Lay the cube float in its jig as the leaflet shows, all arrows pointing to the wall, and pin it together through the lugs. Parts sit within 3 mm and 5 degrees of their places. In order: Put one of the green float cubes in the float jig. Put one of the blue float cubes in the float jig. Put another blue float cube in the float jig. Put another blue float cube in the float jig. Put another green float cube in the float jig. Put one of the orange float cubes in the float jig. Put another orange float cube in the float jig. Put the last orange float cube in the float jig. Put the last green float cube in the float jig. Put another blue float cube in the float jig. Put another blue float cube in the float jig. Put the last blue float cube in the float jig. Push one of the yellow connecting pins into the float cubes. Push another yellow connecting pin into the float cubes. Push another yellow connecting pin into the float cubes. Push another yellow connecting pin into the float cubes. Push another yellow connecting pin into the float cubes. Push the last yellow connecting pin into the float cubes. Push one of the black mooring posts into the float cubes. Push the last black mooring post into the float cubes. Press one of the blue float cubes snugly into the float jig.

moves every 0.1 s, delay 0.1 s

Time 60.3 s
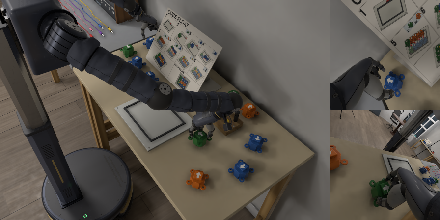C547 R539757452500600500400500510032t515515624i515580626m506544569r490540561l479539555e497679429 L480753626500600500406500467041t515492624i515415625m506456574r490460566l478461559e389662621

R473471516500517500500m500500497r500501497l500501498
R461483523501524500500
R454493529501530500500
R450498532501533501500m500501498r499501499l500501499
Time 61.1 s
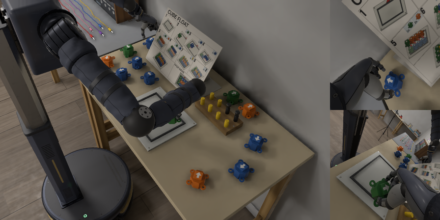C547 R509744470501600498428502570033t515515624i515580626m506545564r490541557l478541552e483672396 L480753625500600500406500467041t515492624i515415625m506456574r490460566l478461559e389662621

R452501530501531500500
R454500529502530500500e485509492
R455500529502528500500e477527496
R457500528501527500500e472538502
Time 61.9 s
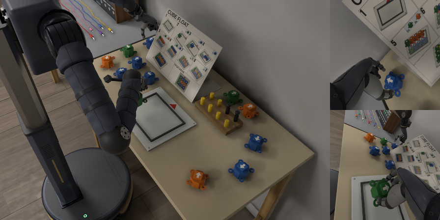C547 R468745496500600500511500599033t515515625i515580626m506545564r490542557l478541552e464689393 L479753625500600500406500467041t515492624i515415625m506456574r490460566l478461559e389662621

hold
hold
hold
hold
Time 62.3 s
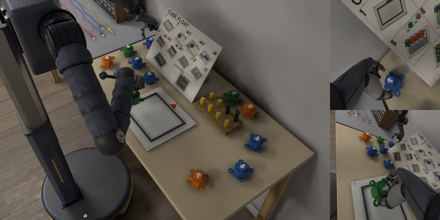C547 R466744498500600500517500599033t515515625i515580626m506545564r490542557l478541552e461692394 L480753625500600500406500467041t515492624i515415625m506456574r490460566l478461559e389662621

hold
hold
R500500500
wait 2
R500510500
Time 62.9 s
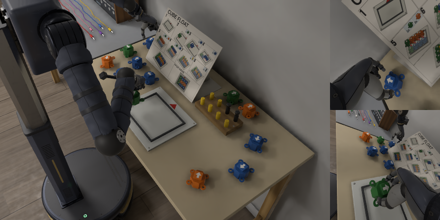C547 R466744498500600500517500599033t515515625i515580626m506545564r490542557l478541552e461692394 L480753625500600500406500467041t515492624i515415625m506456574r490460566l478461559e389662621

R500521500
R499526500
R500526500
R499520500
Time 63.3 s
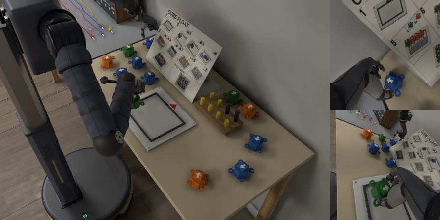C547 R466752498500600500517501599033t515515625i515580626m506545564r490542557l478541552e459694395 L480753625500600500406500467041t515492624i515415625m506456574r490460566l478461559e389662621

R498512501
R498507500
R498505500
R498504500
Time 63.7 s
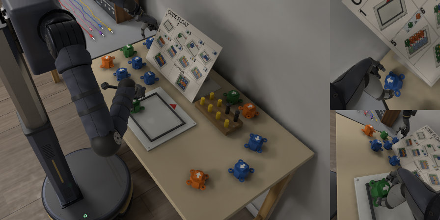C547 R466759498500600500517500599033t515515625i515580626m506545564r490542557l478541552e457696396 L480753625500600500406500467041t515492624i515415625m506456574r490460566l478461559e389662621

R499503500
R500502500
hold
hold
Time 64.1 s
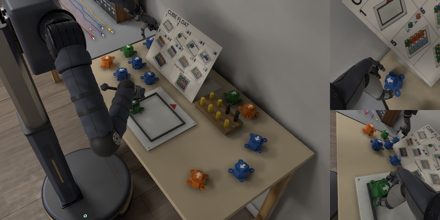C547 R465760498500600500517500599033t515514625i515581626m506545564r490542557l478541552e456697396 L480753626500600500406500467041t515492624i515415625m506456574r490460566l478461559e389662621

R500500500t500504500i500496500
R500499500t501500500i500499500
Rt500498500i500502500
R500498500t500497500i500503500
R500494500t500496500i500504500
R500490500
R500485500t500496500m500499505r500499502l500499503
